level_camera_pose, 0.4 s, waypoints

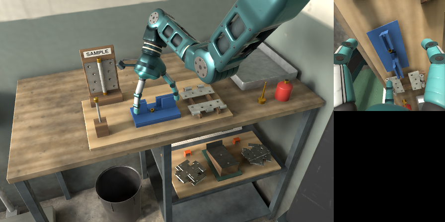R -61 599 789, 0 100 0, 54 1 84, 148, tips 0 -82 153, 71 41 153, -71 41 153. Base. Camera 698, -1 64 77, 100 2 0
R485650447500600500554501584148t500500500i500500500m500500500 B500500500

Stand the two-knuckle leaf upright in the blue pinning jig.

R488648450498600500566501576115t500515500i483490500m517491500
